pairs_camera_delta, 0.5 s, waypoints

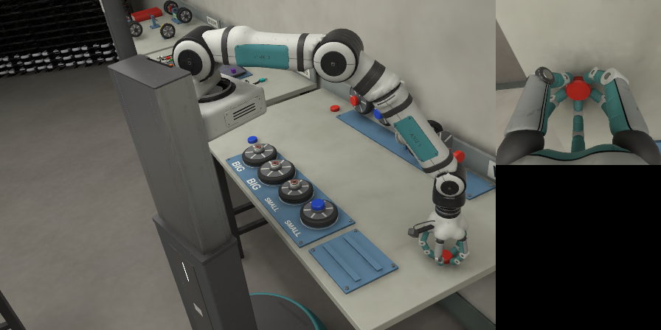R 532 243 1235, 17 83 53, 59 -51 62, 38, tips 0 -27 147, 26 -8 147, 16 22 147, -16 22 147, -26 -8 147. Base. Camera 957, -17 -83 -53

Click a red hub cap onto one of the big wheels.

position x=-1 y=-6 z=-3 rotation rx=-0.1 ry=+0.1 rz=+0.0 grip=-18 thumb thumb_x=+0 thumb_y=+28 thumb_z=-16 index index_x=-35 index_y=+12 index_z=-25 middle middle_x=-23 middle_y=-32 middle_z=-26 ring ring_x=+23 ring_y=-31 ring_z=-26 little little_x=+37 little_y=+10 little_z=-25
